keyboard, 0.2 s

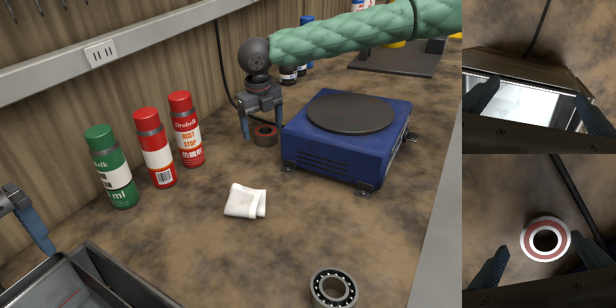R 39 455 747, 3 100 2, 91 -4 41, 92. L -278 265 179, 0 100 0, 58 0 82, 110. Camera 499, -6 58 81, 99 11 0

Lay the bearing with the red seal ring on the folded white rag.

R> r20 w2 z11 L> a1 f1 w1
